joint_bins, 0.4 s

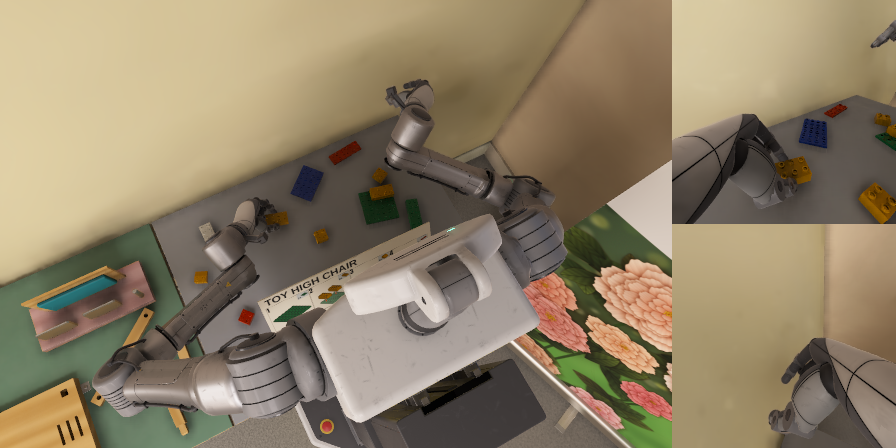R joints 13 38 -33 121 -14 -97 133, 602 -338 202, 67 12 -73, 17 -98 -1, 26, tips 14 21 134, 16 80 135, 7 47 80, -11 43 71. L joints 20 50 -66 115 13 -32 80, 481 88 41, -13 -53 -84, -97 25 -1, 13, tips 15 -31 134, 17 -72 135, 7 -49 68, -11 -46 60. Torso joints 814. Base. Camera 16 186 1335, 28 -18 -94, -45 -89 4

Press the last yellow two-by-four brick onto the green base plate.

128 128 128 128 128 128 128 64 128 128 128 128 128 128 128 128 128 128 128 128 125 124 128 121 126 133 125 0 128 128 128 128 128 128 128 128 128 128 128 128 128 128 128 128
